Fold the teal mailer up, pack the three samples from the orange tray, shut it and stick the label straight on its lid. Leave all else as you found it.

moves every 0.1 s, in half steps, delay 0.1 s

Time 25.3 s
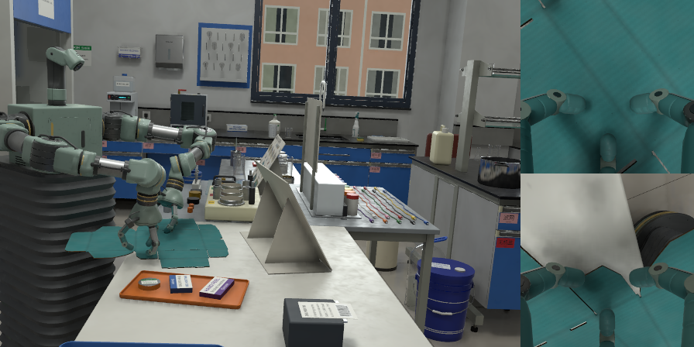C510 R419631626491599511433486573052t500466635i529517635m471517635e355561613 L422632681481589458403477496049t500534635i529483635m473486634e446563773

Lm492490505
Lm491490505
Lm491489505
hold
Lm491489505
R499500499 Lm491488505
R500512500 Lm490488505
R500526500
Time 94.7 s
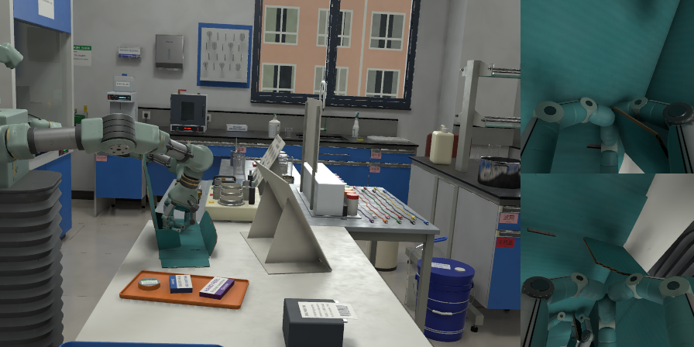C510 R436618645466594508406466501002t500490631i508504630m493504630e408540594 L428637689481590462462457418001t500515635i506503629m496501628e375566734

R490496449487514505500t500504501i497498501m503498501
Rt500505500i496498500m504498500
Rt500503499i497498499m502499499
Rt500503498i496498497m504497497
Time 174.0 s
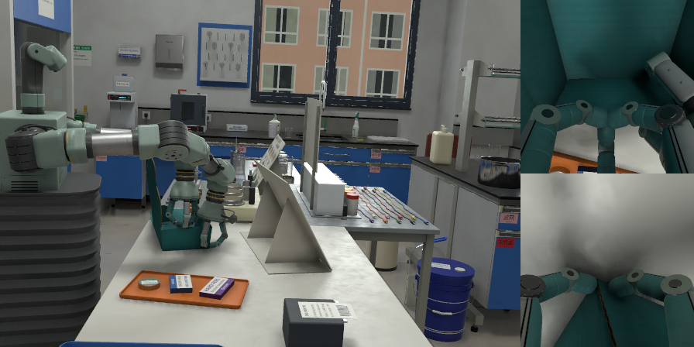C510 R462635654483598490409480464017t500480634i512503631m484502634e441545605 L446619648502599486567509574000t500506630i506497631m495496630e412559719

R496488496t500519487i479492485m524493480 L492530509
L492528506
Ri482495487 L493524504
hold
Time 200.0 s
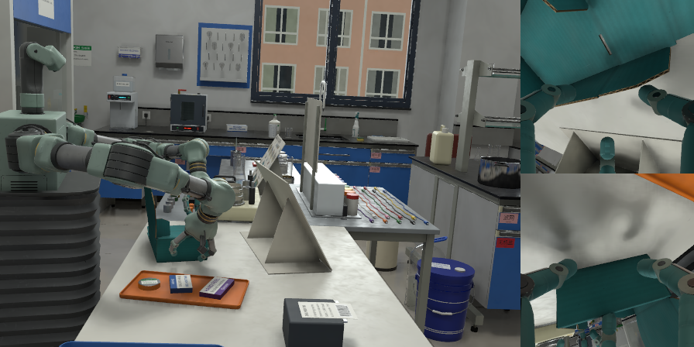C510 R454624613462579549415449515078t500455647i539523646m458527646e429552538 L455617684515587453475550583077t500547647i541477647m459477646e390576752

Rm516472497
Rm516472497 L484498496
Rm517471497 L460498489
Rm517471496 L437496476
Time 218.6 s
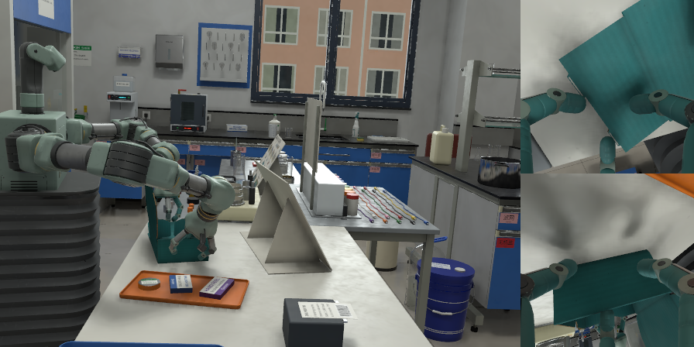C510 R454623613463579548415450516073t500455647i539523646m463521646e429552538 L421631707503599489531488406053t500534635i530484634m469482635e377556767

Rm505485501 Lm500512498
Rm505485501 Li503502501
L505492486m501513498
Rm505486501 L507482481m501513497
Rm503496500 L507472481i500499500m502503499
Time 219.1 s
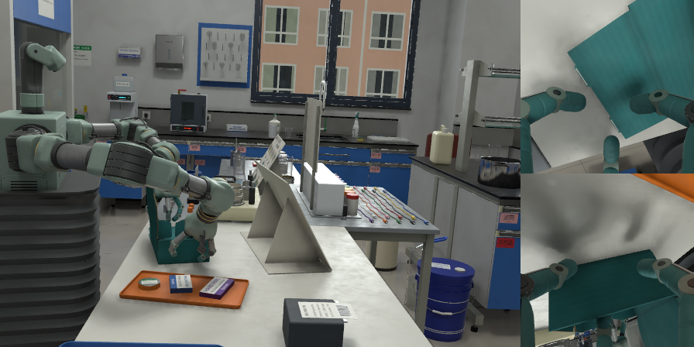C510 R454627613462580546415450517068t500455647i539523646m465510647e430553539 L423630705504599488530488405051t500534635i532486635m469493633e378556766

R497502500m497510500 L501464484i498497500m501493501
R494502500m495513500 L498462482500500500500i497497500m500491502
R494504500 L501464479m500492502
R497508500m497505499 L505468474
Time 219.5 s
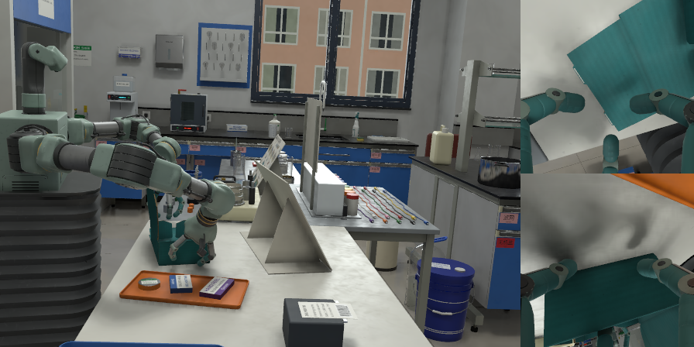C510 R454627613462581545415451518073t500455647i539523646m462520647e430553539 L423624702504599488530488406051t500534635i530483635m470486635e380553765

R500510500 L509472470
R500510500 L509474467
R497512500 L509478464
R494514500 L508482466
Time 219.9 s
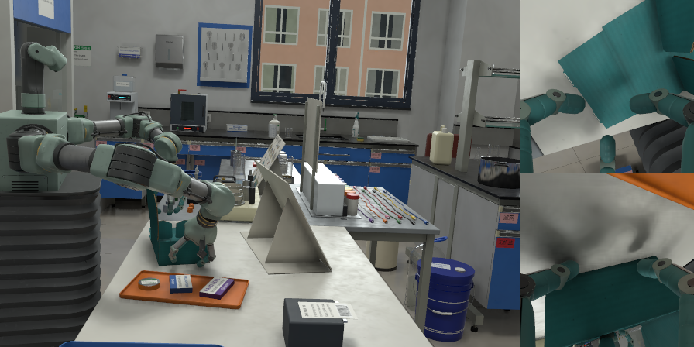C510 R454629613463581545415451518072t500458646i539523646m461522646e430553539 L425620697504599489531488406051t500534635i529483635m470483635e384550761

R494514500t500496501 L509484464
Rt500494501 L501486493494500497500
R492512500t500493501 L487488543486500495500
Rt500491501 L472500584476500493500
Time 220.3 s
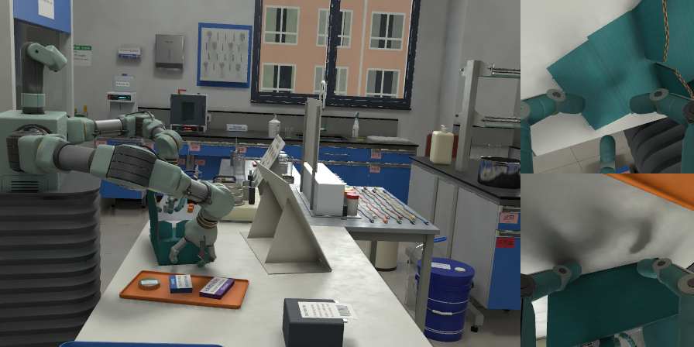C510 R455629612464582545414452518070t500461645i539523646m461522646e430553540 L426618695505599486530485406051t500534635i529483635m470483635e384550761

Rt500489502 L467518595470500491500
Rt500488502 L471538580470500491500t500499499i499500499m501500499
L480552558473500491500
Rt500488502 L489546537480500495500t500499499
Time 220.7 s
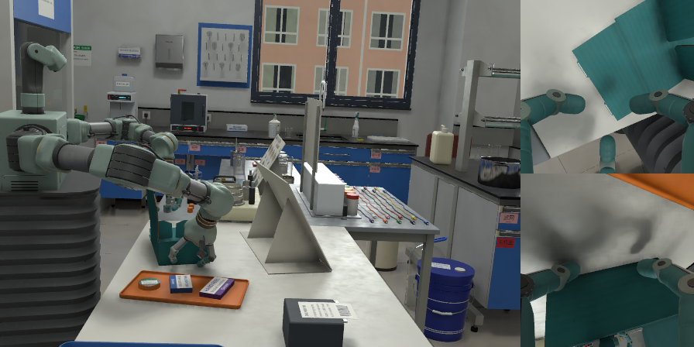C510 R454629613464582545414452518072t500458645i539523646m461522646e430553539 L421622708509595471529469409051t500533634i529483635m471483635e368556772

L496528518i500500499
Rt500487503 L497510506496500499500m500500499
hold
Rt500486503 L499498499
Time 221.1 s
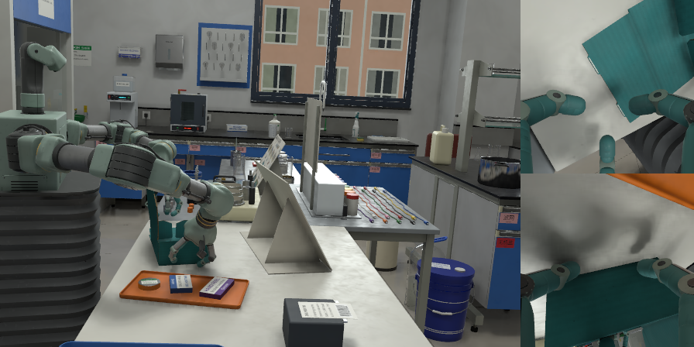C510 R454629613464582545414452518072t500459646i539523646m461522646e430553539 L420627711511593464528463412049t500533634i528483634m472484634e360561776

Rt500485502
R494510500t500484502 L504504493507500501500m500500501
R496500502500500503500 L511516483520502505500
R497494500499500499500i499500500 L516526471531502511500t500501501i501500501m499500501
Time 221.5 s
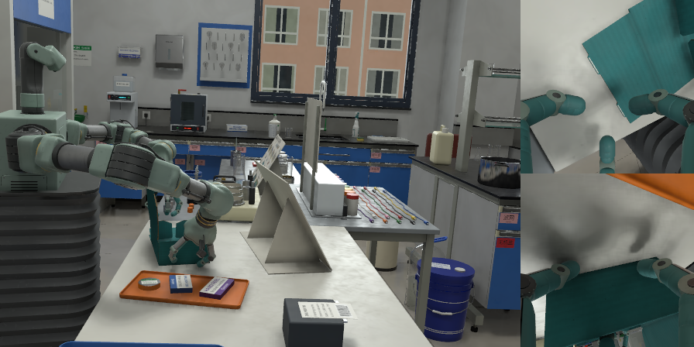C510 R454629613464582545414452519072t500458647i539523646m461522646e430553539 L421627711511593466529464411050t500533634i529483634m471484634e360561776

R499492501496500496500t500485501 L521528467537502511500
R497496500489498492500t500500499i497498500m503499500 L518530470533502509500
R494498503478496485500t500514497i487492498m514493498 L511530477523502505500
R489500506470494479500t500524495i479487494m522488494 L504524484
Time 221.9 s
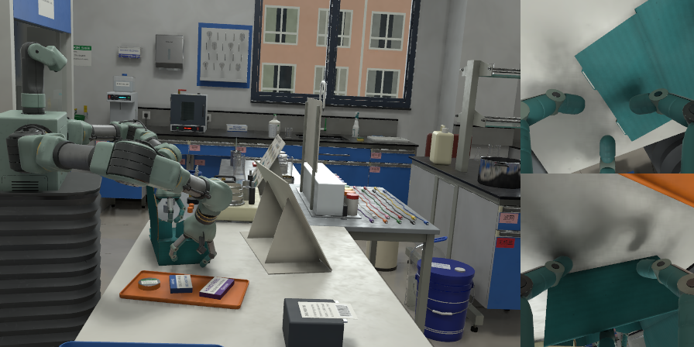C510 R454628613467585541412457520075t500451648i538522646m462522646e430551539 L424633706504599485529484406051t500534635i529483634m471484634e374559768

R489498509467494477500t500529492i471483488m529483488 L498514493504500501500
R487500510466494475500t500517494i482490493m518489492
R490502510464494474500t500490497i513508498m484509503
R490506510464494474500t500488495i516511495m483510494
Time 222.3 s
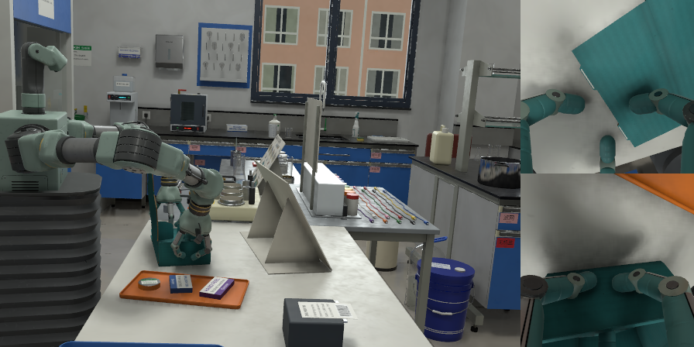C510 R453629613479595522406474524018t500479640i514506638m486507638e432544544 L424635705503599488529488405051t500534635i530483635m471484634e379560765

R492510509464494474500t500487497i519513497m481511496
R492508509468496475500t500499494i505504495m496502492
R492508509473496479500t500499498i502501500m499501499e520488555
R492508509480496483500t500501499i498498500m502499500e517500546
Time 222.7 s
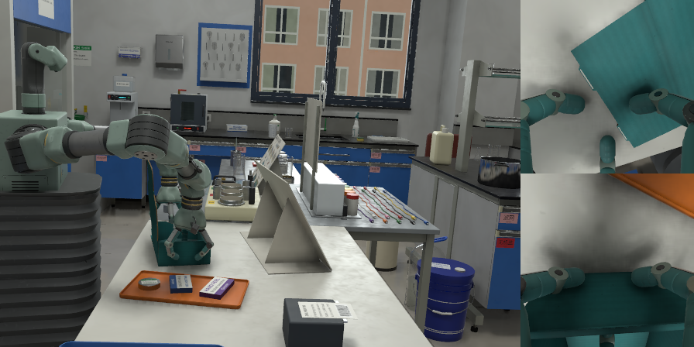C510 R452631615495600500403495524054t500466635i530518635m469517634e436537556 L425636705503599488529488405051t500534635i530483635m471484634e379560765

R493512507486496489500t500500503i495496499m506497499e513508535
R494514506490498493500t500499501i499499500m501500500
R493520507t500500499
R494520506
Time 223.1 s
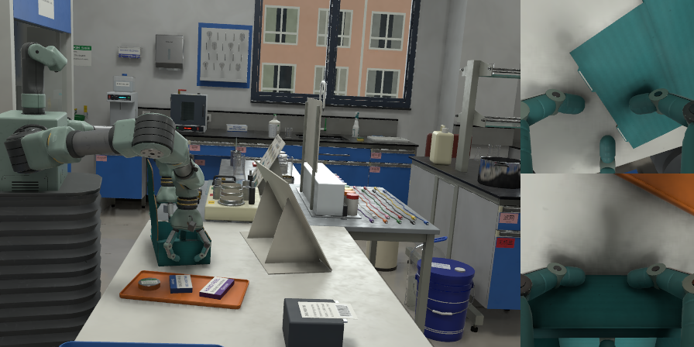C510 R452633616500600493403502523050t500465636i528516635m472516635e438538561 L424636705503599488529487405051t500534635i530483635m471484634e379560765

Ri501501500
hold
hold
R497498500
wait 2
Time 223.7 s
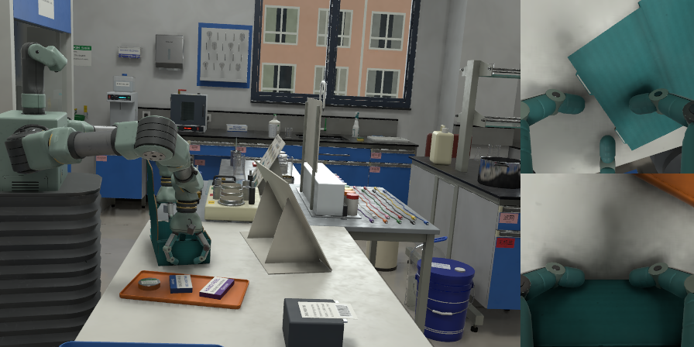C510 R451635616500600492403502523052t500466635i529517635m471517635e439539562 L424636705503599488529487405051t500534635i530483635m471484634e379560765

hold
R499498499 L496496502
R500498497
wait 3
R499500499
R497504500
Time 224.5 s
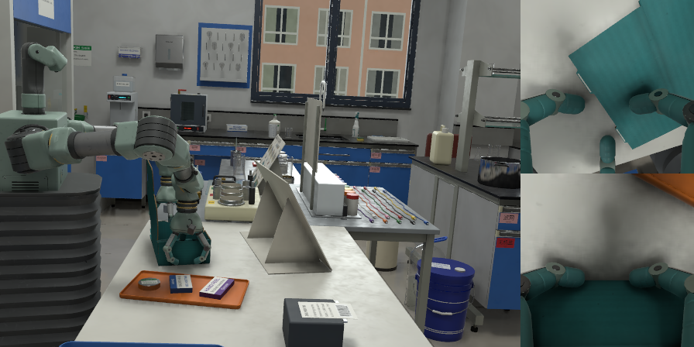C510 R452635616500600492403502522052t500466635i529517635m471517635e439539562 L424635705503599488529487405051t500534635i530483635m471484634e379560765

R497510500
R499514499
R499516499m499500501
R498516496
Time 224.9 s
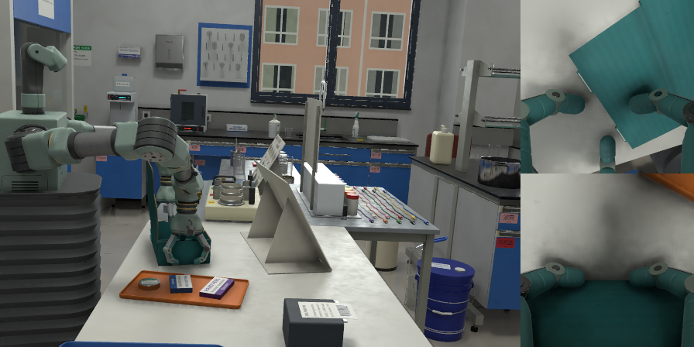C510 R452636617501600493403502522051t500466635i529517635m472517632e439540562 L424635705503599488529487405051t500534635i530483635m471484634e379560765

Rm497500504
R498516496
R498516496t500501500m496500506
Rm496501506
Rm495501507
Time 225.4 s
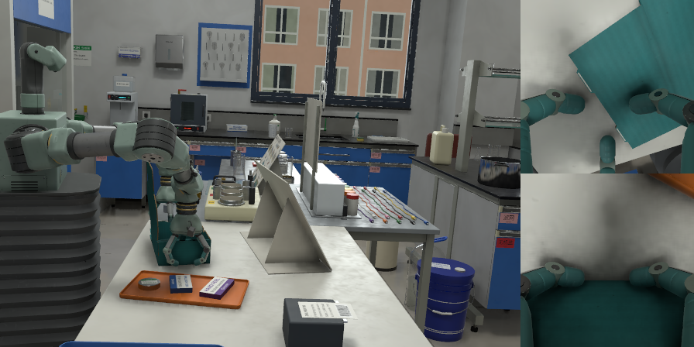C510 R452637617501600494403502523051t500465635i530517635m473516631e439541562 L424635705503599488529487405051t500534635i530483635m471484634e379560765

Ri499501500m494501508
hold
Rm493501508
Rm492502509
R498520493t500502500 L504502496
Rm491502509 L507504493500502500500
Rt500502499 L507506490
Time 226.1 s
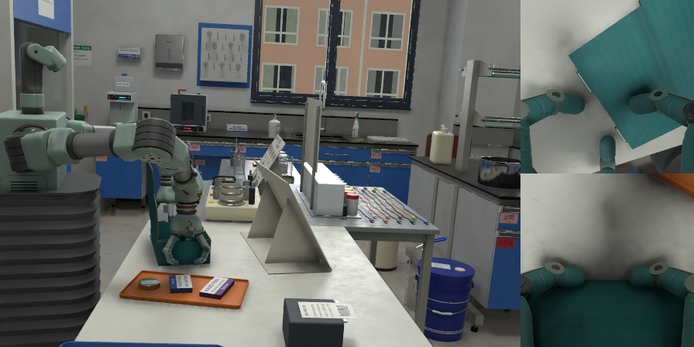C510 R452636617501600495403502522051t500466635i530517635m473516632e439541561 L424636705503599488529487405051t500534635i530483635m471484634e379561765

Rm490502510 L507502487
R498520496m489503510 L504502487
L504502487m500499501
Ri498501500m488503510
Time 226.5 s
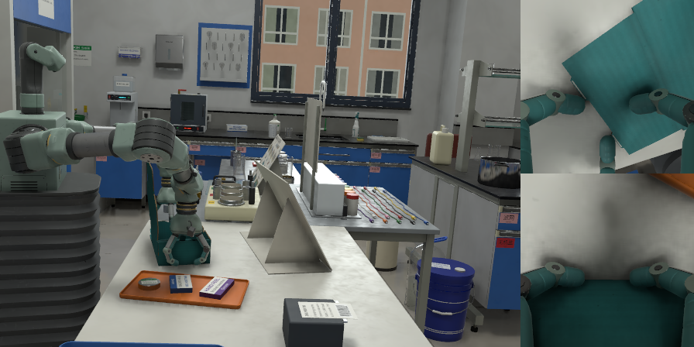C510 R452636617500600495403502522051t500466635i530517635m473516633e439541561 L425636704503599488528487405051t500534635i529483634m471484634e381561764

R500520494m487503510
Li500501501
Rt500503498m486503510 L501502496m499501501
Li501502501
R498520496m486504509
Ri498501499m485504509 L501502493500500500500i501502501m499502501
Rt500503497 L501502490
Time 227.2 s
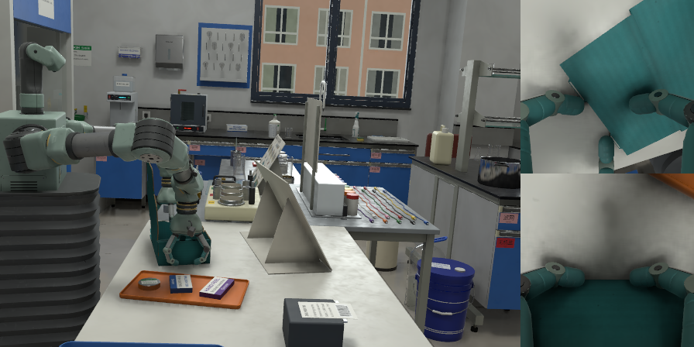C510 R452636617500600495403501522051t500466635i530517635m473516633e438541561 L425636703503599488528488405052t500534635i529482634m471482634e381561763

L503502489i501503501
Rm484504509 Lm499503501
Rt500504498 Lm499504501
Rm483504509 L501502490i502505501
L503502489i502506501m499505500
R498518496t500504498 Lm498506500
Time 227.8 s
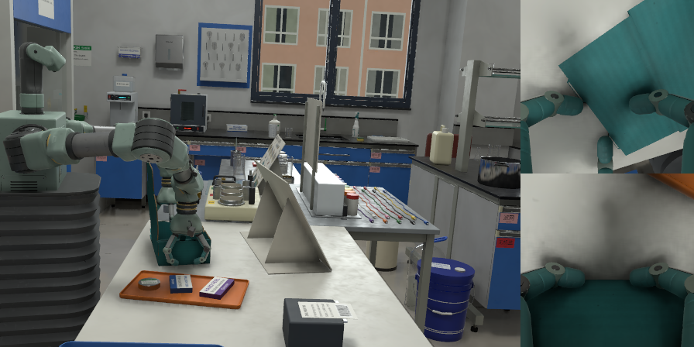C510 R452636617500600495403501523050t500466634i529517635m473516633e438541561 L426636703503599489528488405053t500534635i529480635m471480635e382561763

Rm482504509 Li502507501m498507500
hold
Li502508500m498508500
R498520496m482504509
Rt500504498m481505509 Li503509500m498509500
hold
L503500489i503510500m498510499
L501498487
Rt500504498m480505509 L503496486i503510500m498510499
L503492486i503510500m498511499
R498518496i498500499 L503490486i503511499
L503486486i503511499
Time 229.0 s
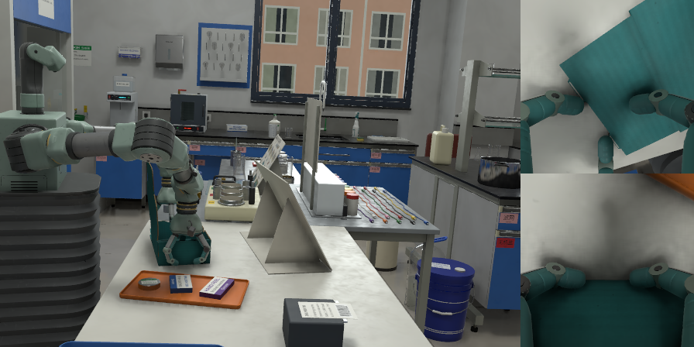C510 R452636617500600495403501522050t500467633i529517635m472516633e438541560 L425636703503599489529488405052t500534635i529481635m471481635e382560763

L504484484m499511498
Rm479505508 L504482484
Ri499501499m479506508 L504478484
L504474482i501511498m499511498
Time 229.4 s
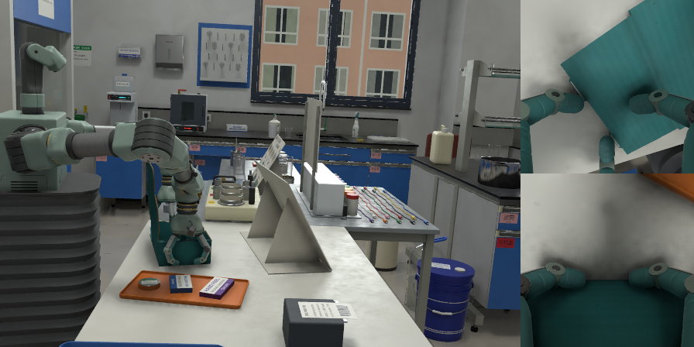C510 R452636616500600495403501523050t500467633i529517635m472516633e438541560 L425634702503599489529488405053t500534635i530482636m470482635e382559763

L507470479
L507468476i501511497
Ri498501500m478506508 L508466472m500511498
L508466469
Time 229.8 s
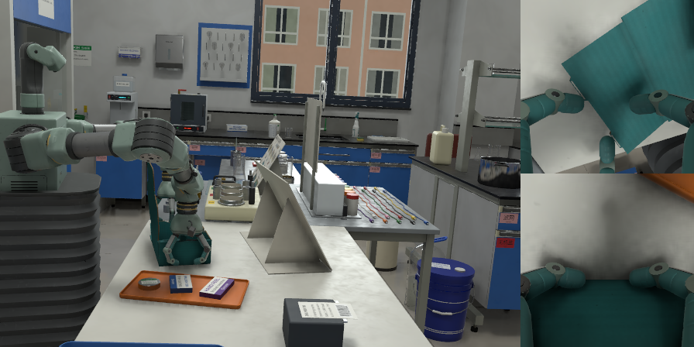C510 R452636616500600495403502523050t500467633i529517634m472516633e438541560 L426629701503599489529489405052t500534635i530483635m470483635e383556762

Rm478507508
L505490480i500510499
Ri499501500m478507508
Rt500504498 L504504487i499508500m501507500
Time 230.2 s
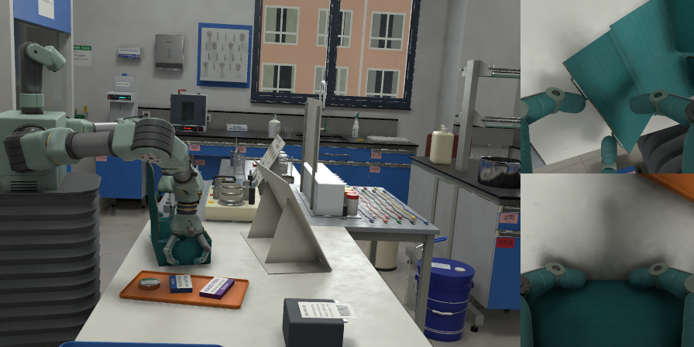C510 R452636616500600495403502523050t500467633i529517634m472516633e438541560 L426624699503599489529488405051t500534635i531485633m470485633e384554761

Rt500503498m478508508 Li499507500m501507501
Lm501506501
Ri499501501m477508508 Li499506501
Rt500503498 Lm501505501
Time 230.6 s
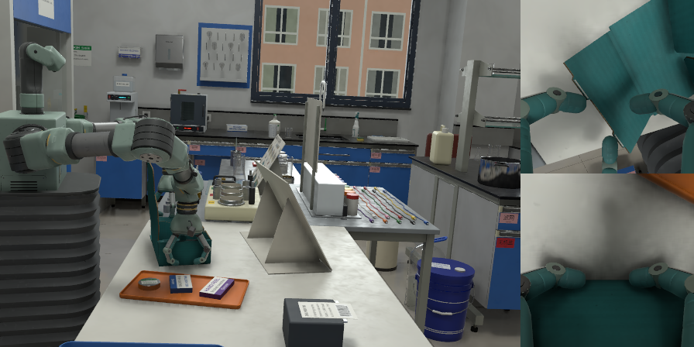C510 R452636616500600495403502523050t500467633i529517635m472516633e438541561 L427624699503599489529488405051t500534635i530486634m469486633e384554761

L505500480i499505501m502505501
Ri499502500 L506490470m502504501
Rm477509508 L509482462
L510480457i499506500
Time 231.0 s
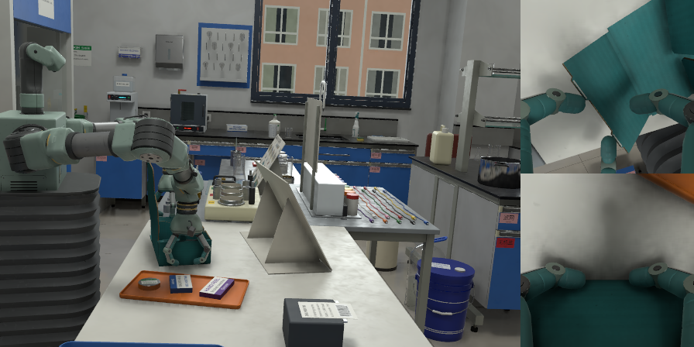C510 R452636616500600495403501523050t500467632i529517635m472516633e438541561 L427623698503599489529488405052t500534635i530484635m469484635e386553760

L512482456m503505501
Rt500503498 L512486456m503504501
L510492457
Rm477509508 L511494460m502501501
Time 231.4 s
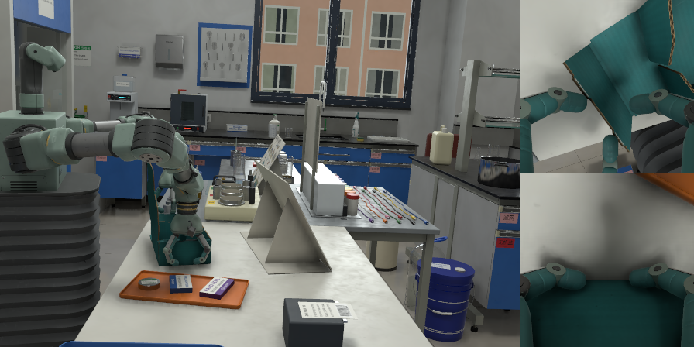C510 R452636616500600495403501523050t500468632i529517635m471516633e438541561 L429619692503599489528488405050t500534635i530487634m470487634e389551757

L500494500493500499500
Ri500501499 L486494553483500495500i500500501m500499501
Rm478509508 L475506590474500492500i500496501m500498501
Rt500501500i501500500 L472522595469500489500t500499499i499495499m500496499
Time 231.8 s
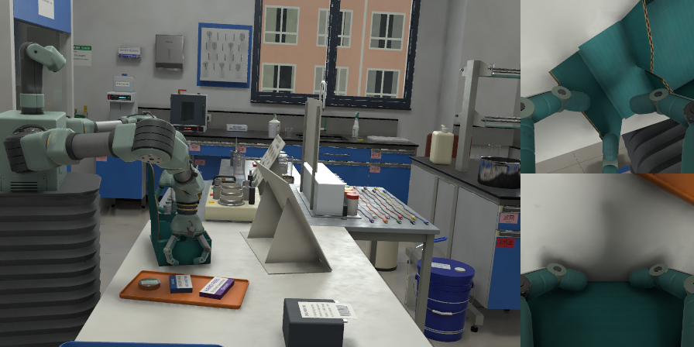C510 R452636616500600495403501523050t500469631i528518635m470517633e438540560 L429618692504598483528483405048t500534635i529489635m472488635e383553762

R494516503i501499500 L477540575470500491500t500497499i498496500m501497500
R496516502 L486552555474500492500t500499499i500497498m500497498
Rt500501500m479509508 L491544533482500496500
R499518499t500501500 Li501499499
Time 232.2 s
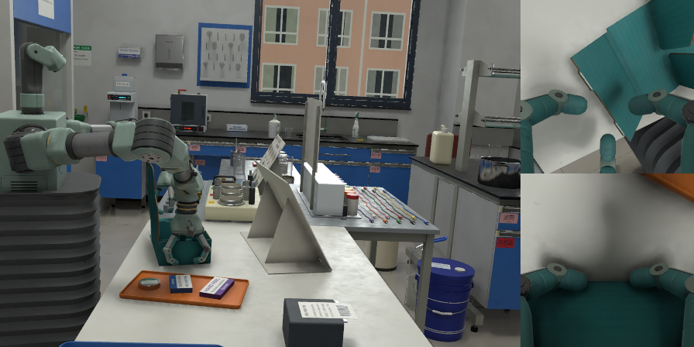C510 R452636616500600495403501523051t500469631i529517635m470516634e438540561 L425624705510594467526465410048t500532634i528484634m472484634e367562772

Rt500499500m480509508
Rm481509508
Rm481509508
hold
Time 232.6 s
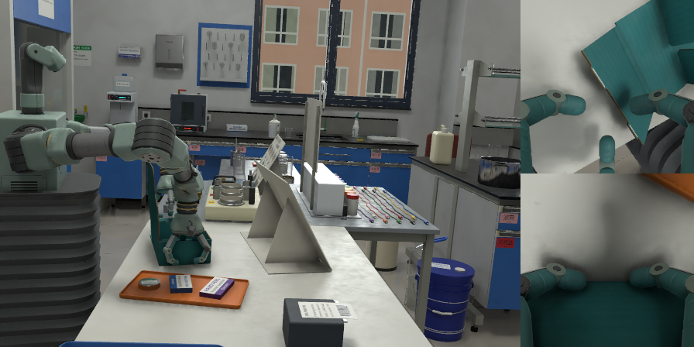C510 R452636616500600495403502523051t500468631i530517635m470517634e438540561 L425626706510593464526463411049t500533633i528484633m472484633e366563773

Rm482509508
hold
Rt500500501 L501500499
R496518499m482509508
hold
Rm483509508
Rt500499500
hold
L500504497499500499500t500499500i498501500m501501500
Rm484509508 L500522494493498496500t500497499i495503498m504503498
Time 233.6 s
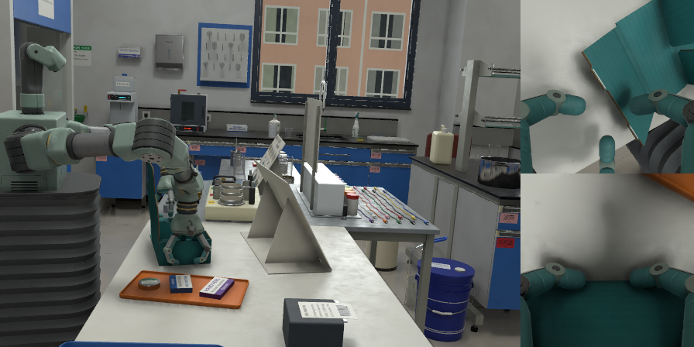C510 R452636616500600495403502523052t500467632i530517635m470517634e438540561 L425627706510593464526463411049t500533633i528484633m472484633e366563773

L501538487487498496500t500496499i497502499m503502499
Rt500500501 L504538476484498496500i496502498m504502498
L509526464483500495500t500502500i500500501m501500500
L513510454479500493500t500499500i498501500m503501500
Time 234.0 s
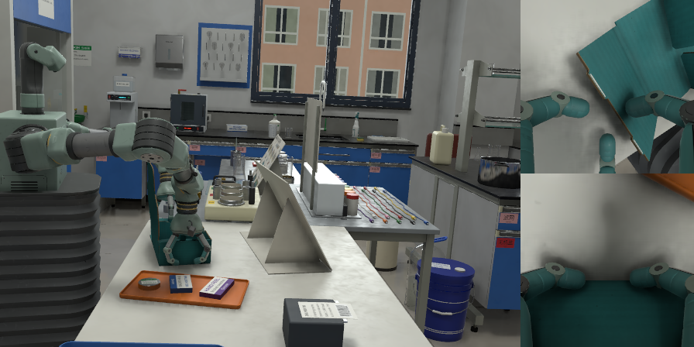C510 R452636616500600495403502523051t500467633i530517635m471517634e438540561 L426633702513589457526455415041t500530633i524486632m476486632e365568772

L515500450474500492500t500498500i497502501m503502501
Rm484509508 L513488454467500491500i496502500m504502501
L509482464470500491500t500494500i496502500m504503500
L505484480i496502500m504503500
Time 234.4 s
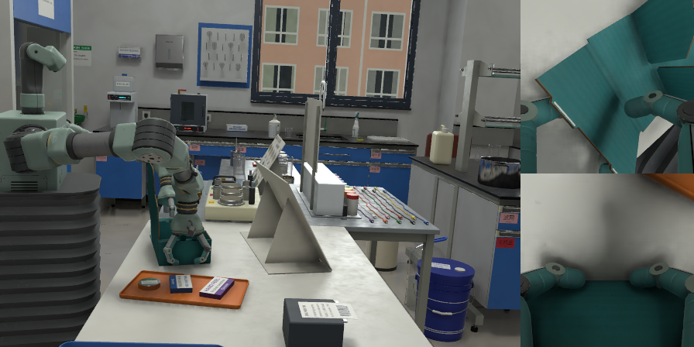C510 R452636616500600495403502523052t500467633i530517635m471517634e438540561 L428632694517580442523440423034t500527633i521488633m479488633e364574772

Rm485509508 L503490489496500499500t500496500i496503500m505503500
Lt500497500i496503500
Rt500501500 Lt500497500i496503500m505503500
Lt500496500i496503500m505503500
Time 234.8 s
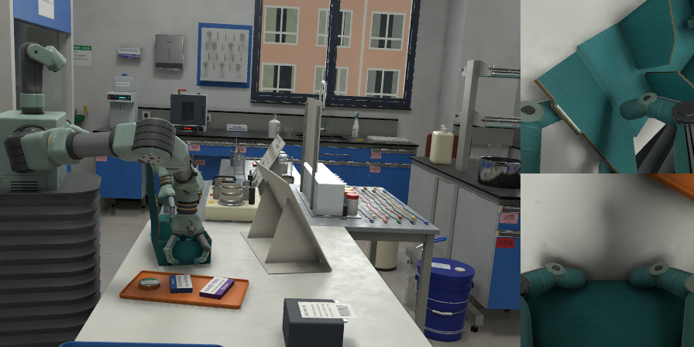C510 R452636617501600495403502523051t500467633i530517635m471517634e438540561 L429630693517579441523438425026t500523633i518490633m483490633e364574772

Lt500496500i496503500m505503500
Lt500496500i495503500m505503500
Lt500496500i495503500m505503499
Lt500496500i495503500m505503499
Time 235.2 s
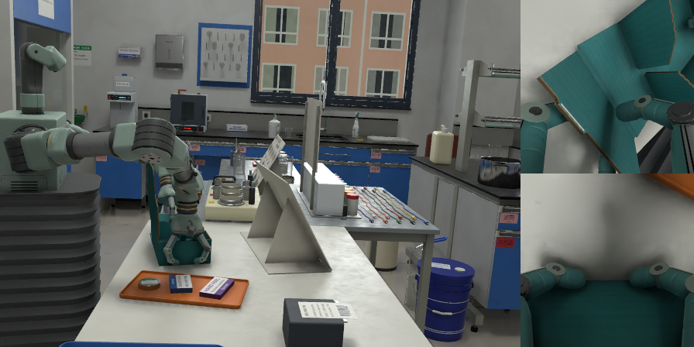C510 R452636617501600495403502523051t500467633i530517635m471517634e438540561 L429631693517579441523438425014t500517633i512493633m489493633e365574772

Lt500495499i495503499m505503499
Lt500495500i495503500m505503500
Lt500495500i495503500m500501500
Lt500496500i495503499
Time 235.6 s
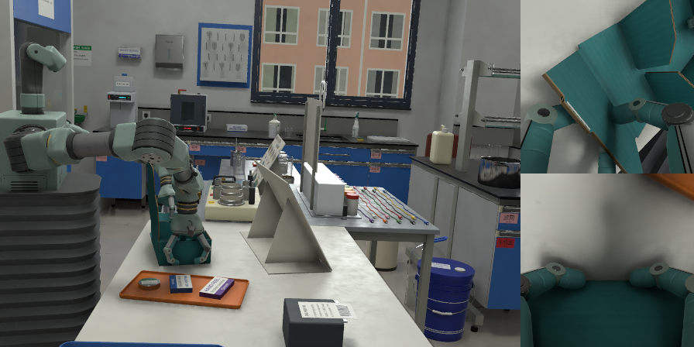C510 R452636617501600495403502523051t500467633i530517635m471517634e438540561 L429631693517579441523438425003t500512633i508495634m493495633e365574772

Rm486509509 L500496494509500503500t500498498i495503496m505503496
L501490484534500511500t500494494i490506490m512507490
L505482474558500517500t500490491i486509485m516510486
L509478467577500521500i486509486
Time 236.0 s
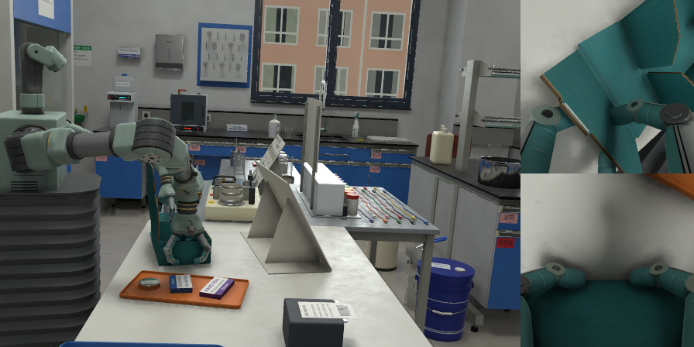C510 R452636617501600495403502523051t500467633i530517635m471516634e438540561 L429630692514585449524447419001t500511631i506496632m494496632e367573770

L511478463580500521500t500490493m515510487
Ri499500500m485509508 L512476462571500518500
L512470459558500514500
Rm484509508 L512462459543500510500
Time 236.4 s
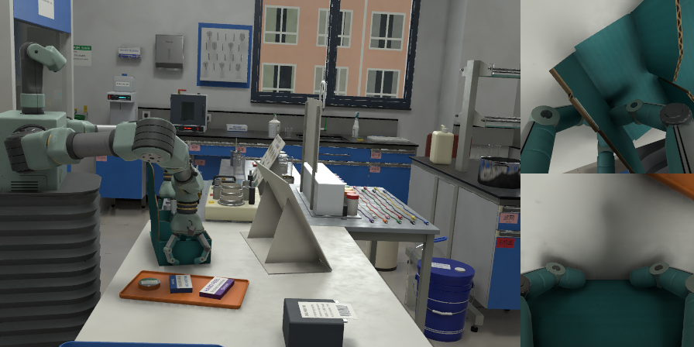C510 R452636617501600495403502523051t500467633i530517635m472517634e438540561 L430627689502599490529490405001t500511631i505495632m494495632e390557755

L513456457533500509500
L513452454524502507500
Rm484510508 L516452449521502507500
Ri499500500 L516456443520502505500
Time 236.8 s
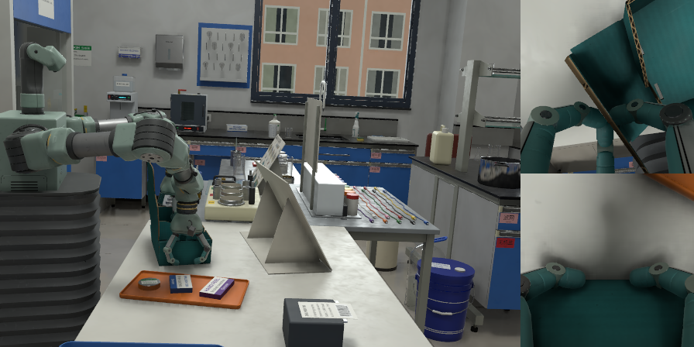C510 R452636617501600495403502523051t500467633i530517635m471516634e438540561 L432618682496599511529512405002t500511632i505494632m495494632e404544736

Rt500501499 L517464439518500504500
L517474439518500504500
L516482443516500504500
L513490452513500504500
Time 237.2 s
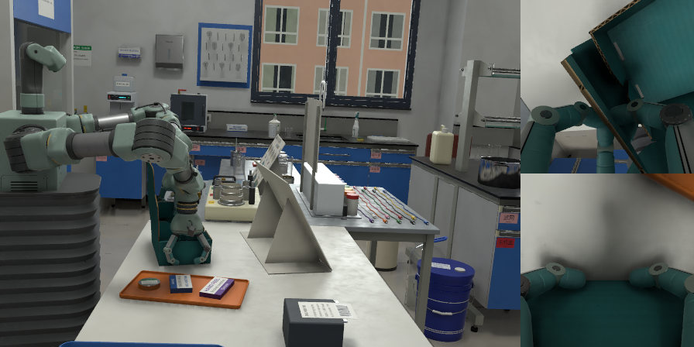C510 R452636616501600495403502523051t500467633i529517635m471517634e438540561 L434613673494597521528522407001t500511632i506495632m495495632e409539724

L509494464510500504500
L505498480
L500500500496500499500
L493498524479502493500
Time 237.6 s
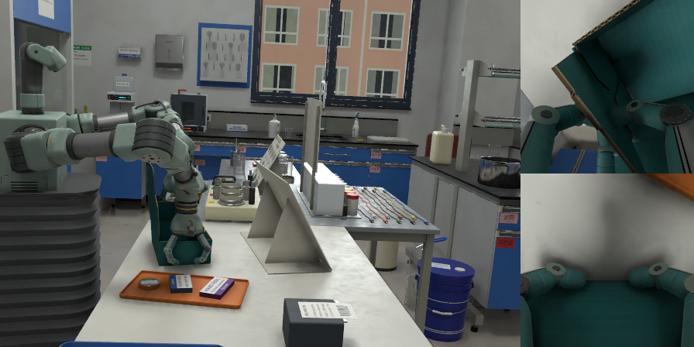C510 R452636616500600495403502523051t500467633i529517635m471517634e438540561 L436612668491596527528528408001t500511632i506495632m495495632e412537714

L487498548463502489500
L483504564456500488500
Rt500500501 L482508565457500487500i487509488m513509488
L487504551466500489500t500494496i492505493m508506493
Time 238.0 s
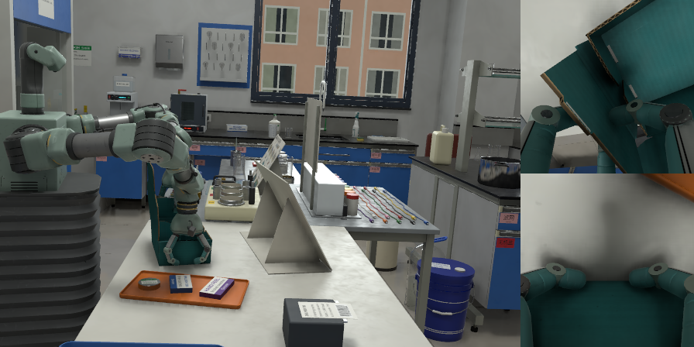C510 R452636616501600495403502523051t500467633i529517635m470517634e438540561 L434613675497600508528509405000t500511631i506496632m495496632e407540729

Rt500499502m485509508 L489492534474500492500t500501500i503499499m497500499
L493476521482500496500t500505501i508497501m492497501
L493462519486500497500t500506501i508496501m491496501
L495454517489500497500t500507501i508496501m491495502
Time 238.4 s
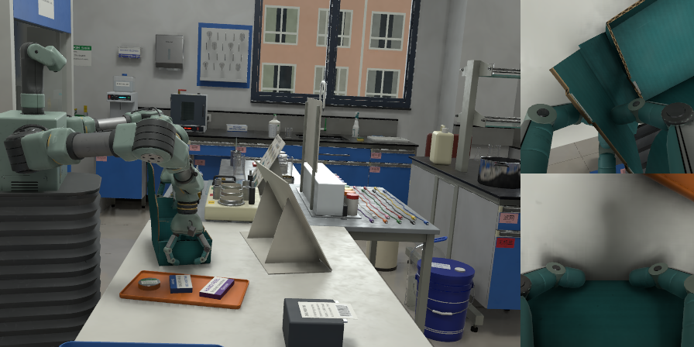C510 R452636617501600495403502523051t500466635i529517635m471517634e438540561 L432611681502600493528492404007t500514632i510494632m491495632e398545745

L495454517490496499500i506497500
L498460520490490502500t500504500i505497500m495497500
L502468524487480507500t500504500i505497500m496497500
L506478528482466513500t500504499i504497500m496498499
